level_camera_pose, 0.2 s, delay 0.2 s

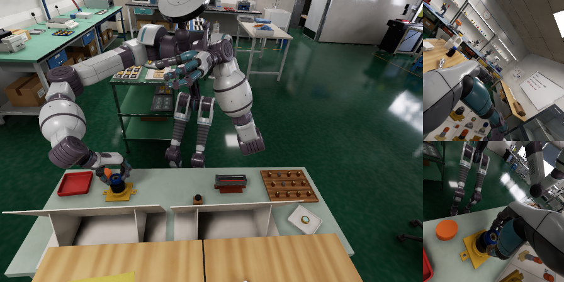R -358 724 629, 2 100 0, 75 -1 67, 38, tips 19 27 153, 30 87 154, 6 83 154. L -121 249 637, -91 16 -37, -37 6 93, 119, tips 21 13 152, 30 -130 154, 6 -130 154. Camera 826, 4 62 78, 100 -7 0
R411681407502600500575499567038t500500500i500500500m500500500 L470562409409516463463506593119t500500500i500500500m500500500

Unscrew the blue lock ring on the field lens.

R410680408500600501511499599040t499500500i500501500m500501500 L470562410408516463463506593119
